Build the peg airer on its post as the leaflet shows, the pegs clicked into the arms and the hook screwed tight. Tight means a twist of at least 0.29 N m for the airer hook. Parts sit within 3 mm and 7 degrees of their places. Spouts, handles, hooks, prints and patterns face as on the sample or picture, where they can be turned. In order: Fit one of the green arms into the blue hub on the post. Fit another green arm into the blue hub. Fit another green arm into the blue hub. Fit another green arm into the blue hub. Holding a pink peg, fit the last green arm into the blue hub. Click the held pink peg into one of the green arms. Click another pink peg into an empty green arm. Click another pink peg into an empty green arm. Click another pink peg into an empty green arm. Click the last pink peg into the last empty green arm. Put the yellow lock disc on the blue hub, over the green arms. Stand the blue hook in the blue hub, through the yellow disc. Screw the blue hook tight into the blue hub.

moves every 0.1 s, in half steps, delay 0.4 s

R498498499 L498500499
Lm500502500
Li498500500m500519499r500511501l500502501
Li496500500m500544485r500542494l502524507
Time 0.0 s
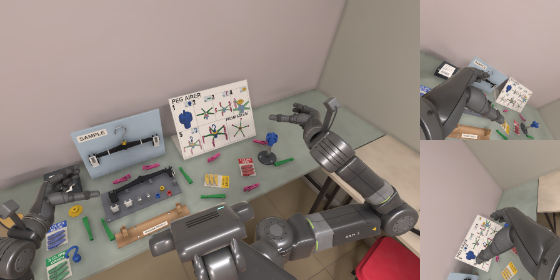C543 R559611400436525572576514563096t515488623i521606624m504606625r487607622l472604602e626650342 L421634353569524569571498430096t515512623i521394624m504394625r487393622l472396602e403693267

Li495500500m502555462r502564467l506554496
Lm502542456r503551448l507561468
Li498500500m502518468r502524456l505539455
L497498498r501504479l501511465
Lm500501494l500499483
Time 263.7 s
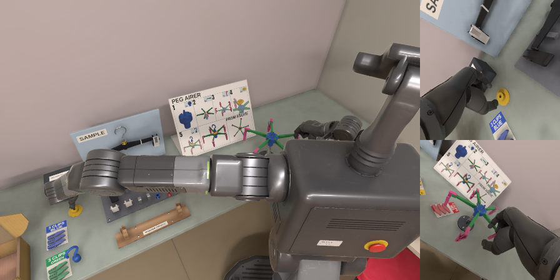C543 R599678440493598520445480581020t515523624i515571626m507544574r490540566l478539560e675675378 L373710387475597493525499403020t515477624i515429625m507456574r490460566l479461560e444614344

hold
hold
L503508502
L503516502
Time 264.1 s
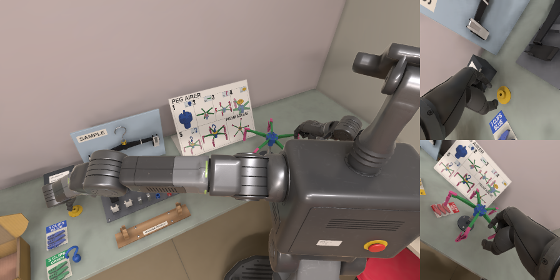C543 R599678440493598520445480581020t515523624i515571626m507544574r490540566l478539560e675675378 L372712386475596493524499403020t515477624i515429625m507456574r490460566l479461560e444617346

L503522502
L500522500502498501500
L500524500
L500522500
L502520501
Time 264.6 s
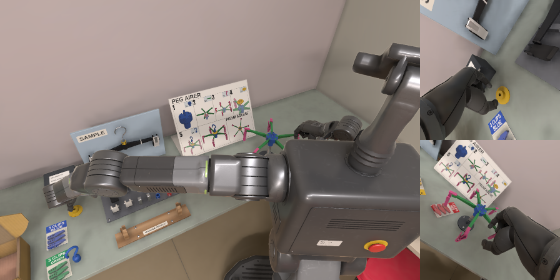C543 R599678440493598520445480581020t515523624i515571626m507544574r490540566l478539560e675675378 L372713386475596493524500403020t515477624i515429625m507456574r490460566l479461560e445618347

L501518498
L503512499
L502506501
L502498501500500500500
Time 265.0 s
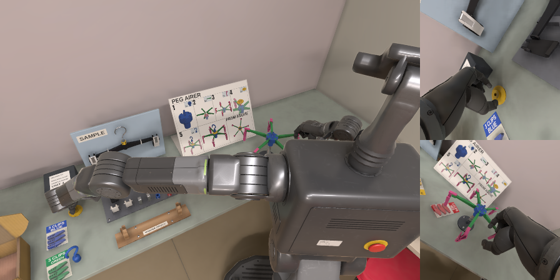C543 R599678440493598520445480581020t515523624i515571626m507544574r490540566l478539560e675675378 L371719387475597494525501403020t515477624i515429625m507456574r490460566l479461560e445623350

hold
hold
L502498501t501497500i500503500
Lt501495500i500505500
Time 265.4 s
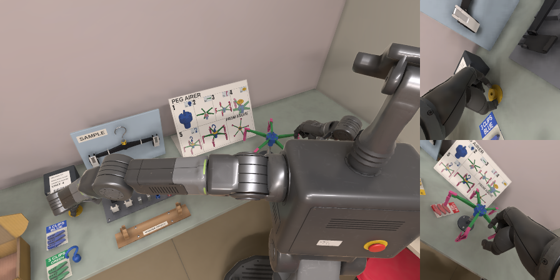C543 R599678440493598520445480581020t515523624i515571626m507544574r490540566l478539560e675675378 L371722386474596494525500403020t515477624i515429625m507456574r490460566l479461560e446627351

Lt500495500
Lt500497499i500504499
Lt501491498i501509498m500500497r500500497l500500498
Li501508498
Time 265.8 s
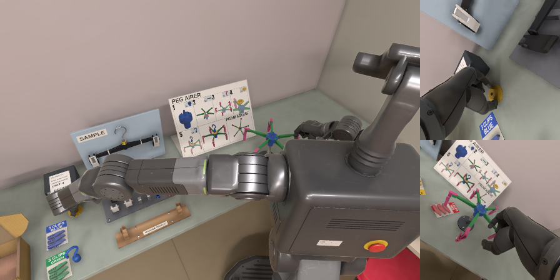C543 R599678440493598520445480581020t515523624i515571626m507544574r490540566l478539560e675675378 L371722386475597494525500403019t515477624i515429626m507456574r490460566l479461560e446627351

Lt500496500i500504500m500500497r500500497l501500497
Lt500496500m500500497r500500497
Lt500495499i500504499m500500497l501499498
L502498501t501494499i501505499m500500497r500500497l500500498
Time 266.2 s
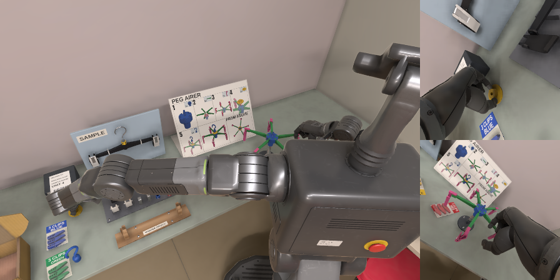C543 R599678440493598520445480581020t515523624i515571626m507544574r490540566l478539560e675675378 L371722386475597494525500403012t515472624i515435625m507456572r490460564l478461559e446627351

L502496501t501493498i501506498m500500497r500500497l500500498
L504490500m500500497l500500498
L504482500t501492498i501508498m500500497r500499498l500499498
L503474499t500495499i500505499l500499498
L502470501t500497500i500504500r499498500l500499499
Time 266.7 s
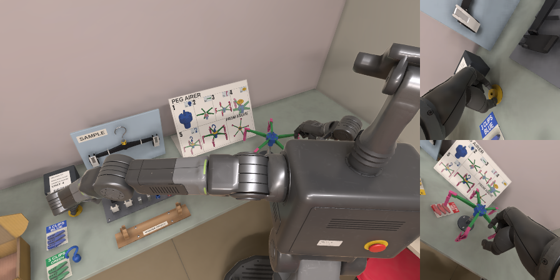C543 R599678440493598520445480581020t515523624i515571626m507544574r490540566l478539560e675675378 L371722386475597494525500403011t515472624i515435625m507456569r490460561l479460556e446627351

L502470501m500500502r499499501l500500501
L502472501i501504499
L503478499t500496499m500500503r500500501
hold
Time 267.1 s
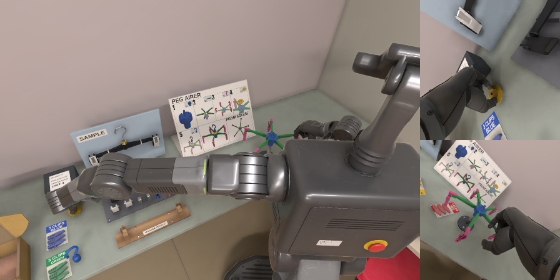C543 R599678440493598520445480581020t515523624i515571626m507544574r490540566l478539560e675675378 L371720386475597494525500403011t515471624i515435625m507456565r491459558l479460553e445624350

hold
hold
L516478505500502500500
L533460510501506498500
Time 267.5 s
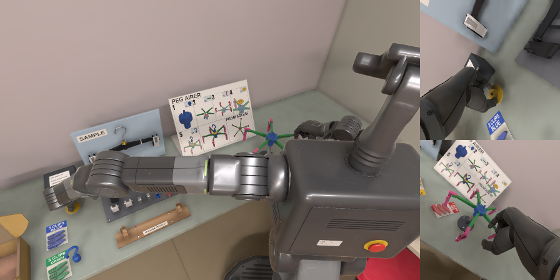C543 R599678440493598520445480581020t515523624i515571626m507544574r490540566l478539560e675675378 L371715386475597494525500403011t515472624i515435625m507456567r490458559l478459554e445620348

L561442522503510499500
L585444529503512499500e504430438
L601444538504514500500
L605452538503514499500
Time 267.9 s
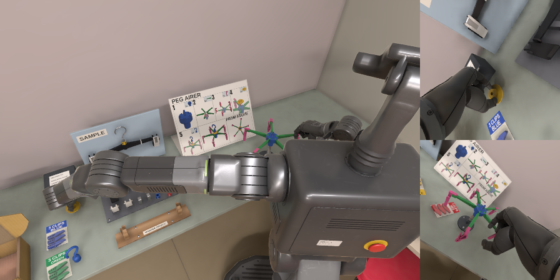C543 R599678440493598520445480581020t515523624i515571626m507544574r490540566l478539560e675675378 L371714386475597494525500403011t515471624i515435625m507456568r490458559l478459554e445618347

L609458540503514499500t500495499i500505499
L609464540501512498500t500496499i500504499m500500499
L609464540501512498500t500495499i500505499
L610466538501512498500t500496499
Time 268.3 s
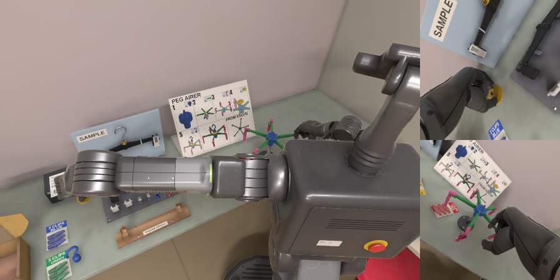C543 R599678440493598520445480581020t515523624i515571626m507544574r490540566l478539560e675675378 L386703392474597498518502402011t515471624i515435625m507456568r490458559l478459554e445604335

L610468538503512499500i501504499m499500500
L611470539503512499500m499500501r500500501l501500501
L611470539501510498500
L610472538501510498500
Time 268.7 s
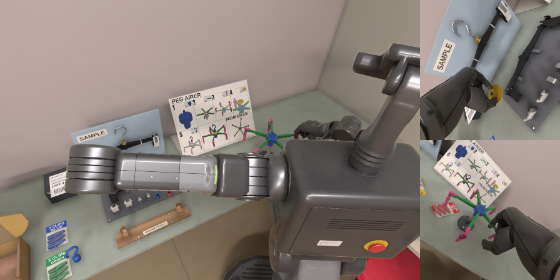C543 R599678440493598520445480581020t515523624i515571626m507544574r490540566l478539560e675675378 L407696400474597501509503400011t515471624i515435625m507456567r490458559l478459554e448593330

L610474538500512500500
L611474539500512500500
L610474538500512500500
L613476540501512498500
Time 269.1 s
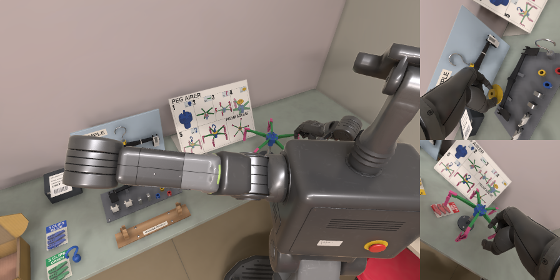C543 R599678440493598520445480581020t515523624i515571626m507544574r490540566l478539560e675675378 L428690408475597504501505400011t515471624i516435625m506456567r490458560l479459554e450587330

L611476539501512498500
L611478539501512498500e495510541
L611478539500512500500
L611480539500512500500
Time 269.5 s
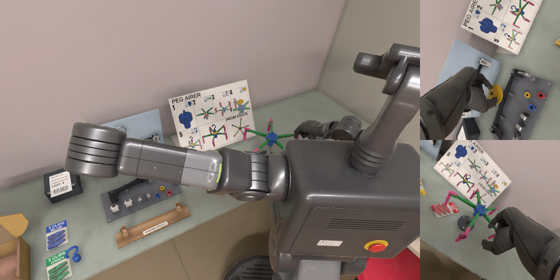C543 R599678440493598520445480581020t515523624i515571626m507544574r490540566l478539560e675675378 L446686414475597506495505400011t515471624i516435625m506456568r490458560l479459555e451584334

L613480540500514500500
L611482539500514500500
L603482537502512501500
L590484532503510499500e491688527
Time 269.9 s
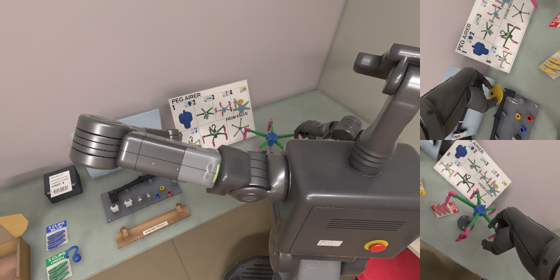C543 R599678440493598520445480581020t515523624i515571626m507544574r490540566l478539560e675675378 L468681422476597508487505401011t515471624i516435625m506456568r490458560l479459555e450586341

L589484531500510500500e515708541
L600484535500512500500
L611484539500516500500
L616488539500516500500
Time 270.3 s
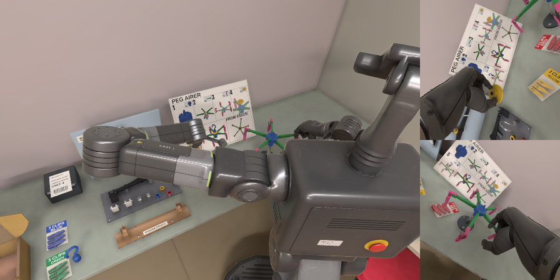C543 R599678440493598520445480581020t515523624i515571626m507544574r490540566l478539560e675675378 L491678431476597510477505403011t515471624i516435625m506456568r490458560l479459555e445605349

L616488539499518502500
L615488537499518502500
L613488536499518502500
L613490536500520500500
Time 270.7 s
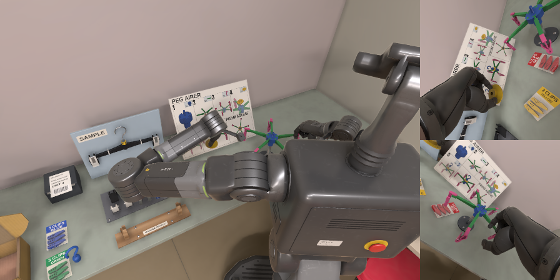C543 R598678440493598520445480581020t515523624i515571626m507544574r490540566l478539560e675675378 L509675438478597512470505405011t515471624i516435625m506456568r490458560l479459555e452642361

L612492537500522500500
L612496537500524500500
L611498536499524502500
L609502535499528502500
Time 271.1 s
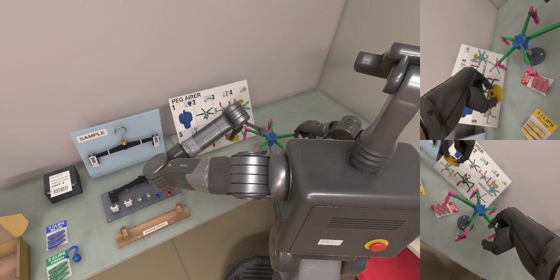C543 R599678440493598520445480581020t515523624i515571626m507544574r490540566l478539560e675675378 L532673446478597514458504409011t515471624i516435625m506456568r490458560l479459555e469657382

L602504531497532501500t501494499i501506499r500500499
L591510527497536501500m500500499l500500499
L573516522497534501500t501493498i501507498m500500498r500500498l500500498
L551524516500526500500t501492498i501508498m500500497r500499497
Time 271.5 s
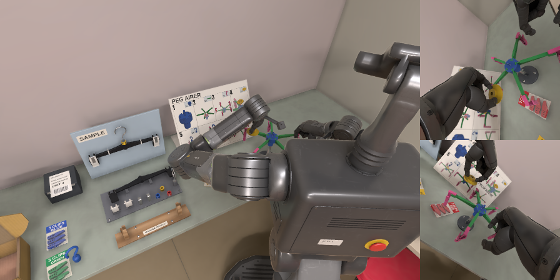C543 R599678440493598519445480581020t515523624i515571626m507544574r490540566l478539560e675675378 L553672454480597516445503417011t515471624i516435625m506456568r490458560l479459555e486660397

L530522508500516500500i500508498l500499498
L512514503t500494498i500506498m500499498
L503502499t500497499i500504499m500499500
L498498499501500498500m500500501r500501501l500501501
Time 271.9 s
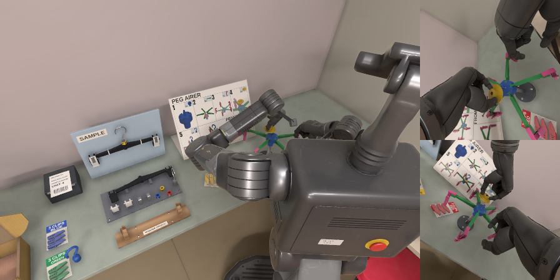C543 R599678440493598519445480581020t515523624i515571626m507544574r490540566l478539560e675675378 L572675461482597518427500431010t515471624i516435625m506456567r490458559l479459554e499659405

Lm500501503r500501502l501501502
hold
hold
hold
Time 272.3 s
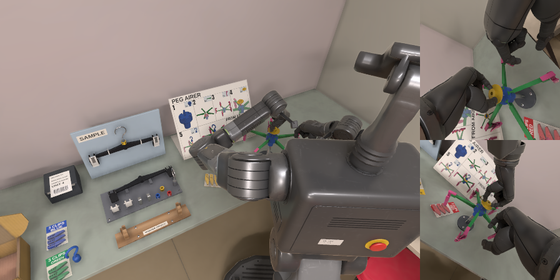C543 R599678440493598519445480581020t515523624i515571626m507544574r490540566l478539560e675675378 L576678462483597519423499437011t515471624i515435625m506455564r490457557l478458552e501660405

hold
L496498495
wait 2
Lm500500501r500500501l500500501
hold
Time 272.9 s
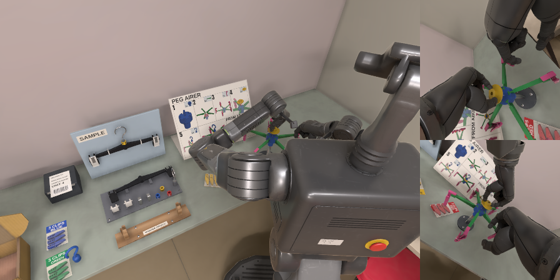C543 R599678440493598519445480581020t515523624i515571626m507544574r490540566l478539560e675675378 L576678462484597520423500437011t515471624i515435625m506457567r490458559l479459554e501660405

hold
L500498496
L500500493
L501502491501500498500
L500506493
L500508496
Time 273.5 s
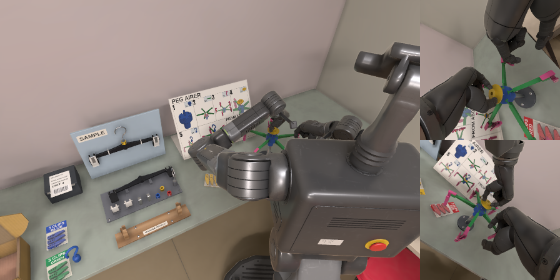C543 R599678440493598519445480581020t515523624i515571626m507544574r490540566l478539560e675675378 L575678462484597520423500437011t515471624i515435625m506457567r490458560l479459555e500660405

L499510497
L501510498
L499512497
L499512497
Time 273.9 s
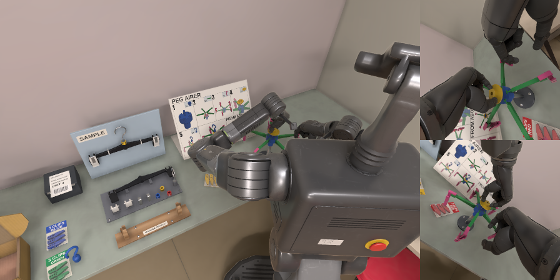C543 R599678440493598519445480581020t515523624i515571626m507544574r490540566l478539560e675675378 L576678461484597520423500437011t515471624i515435625m506457567r490458560l479459555e500661404

L499512497
L498510499
L498510499
L499510497
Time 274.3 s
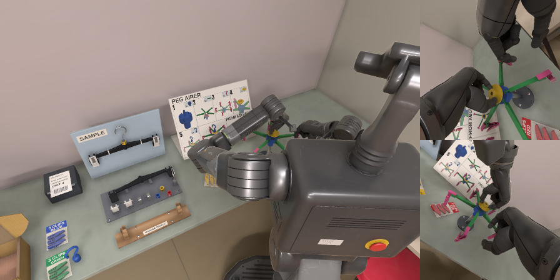C543 R599678440493598519445480581020t515523624i515571626m507544574r490540566l478539560e675675378 L576681461485597520423501437011t515471624i515435625m506457567r490458560l479459555e500662403

L501510498
L501506498
L499504497
L499500497
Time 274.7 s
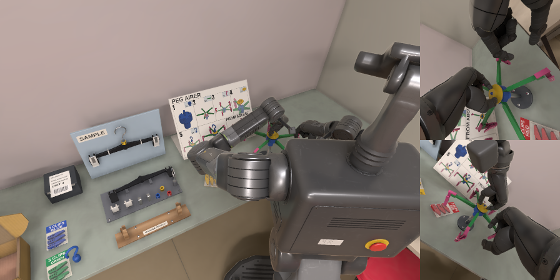C543 R599678440493598519445480581020t515523624i515571626m507544574r490540566l478539560e675675378 L575684461485597520423501437011t515471624i515435625m506457567r490458560l479459555e499663402

hold
hold
hold
Lt499497500i500503500
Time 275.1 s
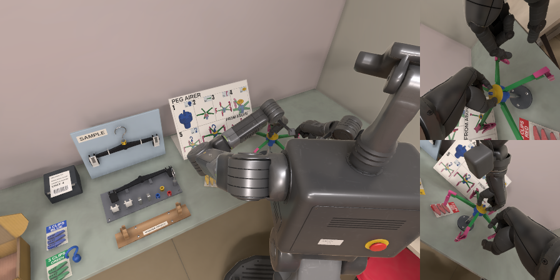C543 R599678440493598519445480581020t515523624i515571626m507544574r490540566l478539560e675675378 L576685461484597520423501437011t515471624i515435625m506457567r490458560l479459555e499664402

Lt500499500i500501500
Lt500501500i500499500
Li500499500
Lt500502500i500498500
Lt500503500i500497500
Lt501506500i500494500m500500501r500500501l500500501
